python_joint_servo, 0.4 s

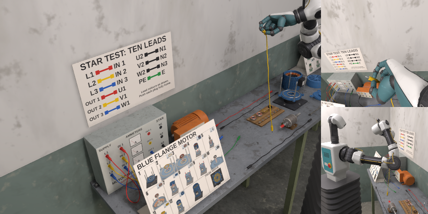R joints 63 64 128 -115 105 -87, 393 -261 584, 62 48 -62, 69 -71 13, 0, tips 18 36 107, 22 55 109, 7 45 63, -10 43 55, -22 42 50. Torso joints 448. Base. Camera 474 1017 1004, 26 -81 -52, -96 -25 -9
arm.servo_j([1.100, 1.118, 2.225, -2.001, 1.832, -1.522])
arm.gripper.move(0.000)
arm.move_thumb(0.018, 0.036, 0.107)
arm.move_index(0.022, 0.055, 0.109)
arm.move_middle(0.007, 0.045, 0.063)
arm.move_ring(-0.010, 0.043, 0.055)
arm.move_little(-0.022, 0.042, 0.050)
torso.move(0.448)
base.move(0.000, 0.000, 0.000)

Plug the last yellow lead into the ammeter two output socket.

arm.servo_j([1.101, 1.113, 2.225, -2.005, 1.836, -1.524])
arm.move_thumb(0.019, 0.046, 0.101)
arm.move_index(0.021, 0.044, 0.102)
arm.move_little(-0.021, 0.042, 0.050)
